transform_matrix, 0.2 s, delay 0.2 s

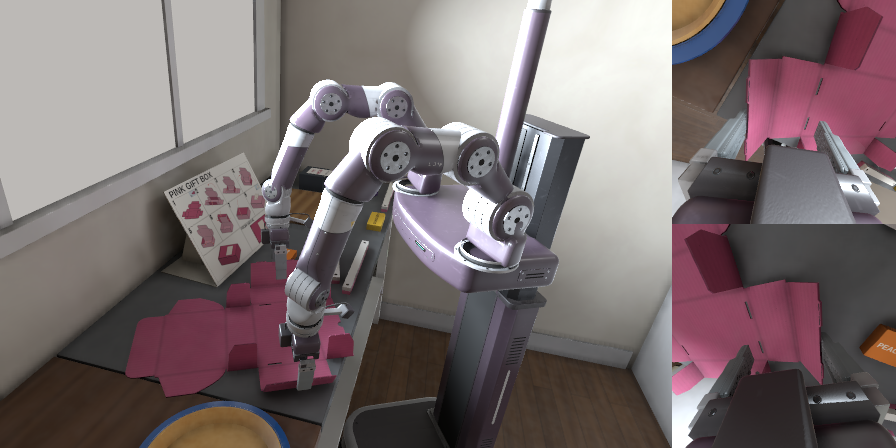R 448 -174 870, -1 22 -98, 1 -98 -22, 94. L 445 195 870, 0 -22 -98, 1 -98 22, 94. Base. Camera 570 876 1529, -23 -87 -44, -97 23 7
right matrix: 1.000 0.009 -0.007 0.448 0.010 -0.976 0.219 -0.174 -0.004 -0.219 -0.976 0.870; gripper: 0.094
left matrix: 1.000 0.012 -0.002 0.445 0.012 -0.975 -0.220 0.195 -0.005 0.220 -0.976 0.870; gripper: 0.094
base: 0.000 0.000 0.000

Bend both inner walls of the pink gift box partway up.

right matrix: 1.000 0.009 -0.011 0.447 0.012 -0.962 0.274 -0.129 -0.008 -0.274 -0.962 0.907
left matrix: 1.000 0.012 0.000 0.445 0.011 -0.961 -0.276 0.150 -0.004 0.276 -0.961 0.907
